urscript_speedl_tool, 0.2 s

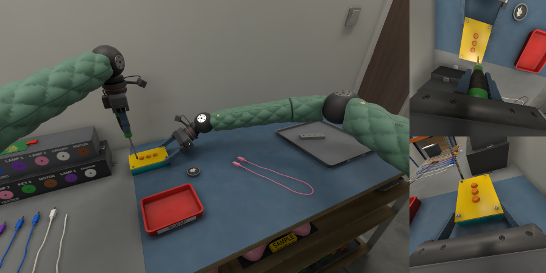R -185 454 644, -81 47 -35, -40 0 92, 100. L -280 289 575, 0 100 0, 42 0 -91, 29. Base. Camera 487, -2 51 86, 100 4 0

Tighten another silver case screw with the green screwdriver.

speedl(in_tool([0.000, 0.000, 0.000, 0.00, 0.00, 0.00]), a=5) # right
rq_move(51) # right
speedl(in_tool([0.087, -0.025, -0.002, -0.01, 0.01, -2.00]), a=5) # left
rq_move(231) # left
set_base([0.000, 0.000, 0.00])
